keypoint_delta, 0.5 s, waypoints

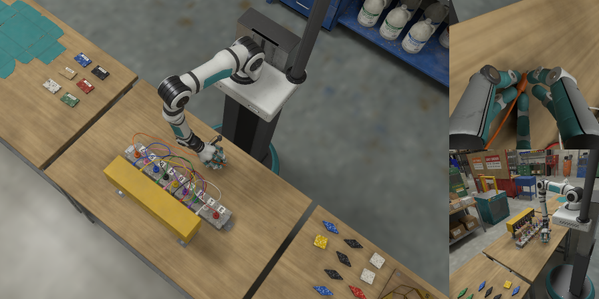R 90 1939 841, 68 72 -17, -44 22 -87, 24, tips 0 -21 147, 19 -6 146, 12 16 147, -13 15 144, -19 -4 144. Base. Camera 1965, 5 90 42, 100 -6 0

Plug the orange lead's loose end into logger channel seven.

R494482501502500505498502497t500499500i502499500m501502500r499503502l498497501 B500500500
